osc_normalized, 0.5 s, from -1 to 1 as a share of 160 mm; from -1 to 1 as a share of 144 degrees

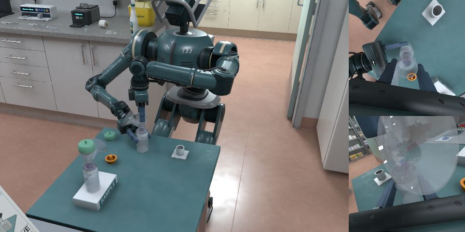R 456 21 61, 46 86 -22, 88 -47 1, 49. L 457 25 167, 0 -1 -100, 78 63 -1, 46. Base. Camera 1380 645 796, -77 -40 -50, -46 89 0

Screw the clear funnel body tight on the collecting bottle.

[0.001, 0.001, 0.002, 0.000, -0.001, 0.001, -0.37, 0.001, -0.002, -0.001, -0.002, 0.001, -0.001, -0.06, 0.000, 0.000, 0.000]
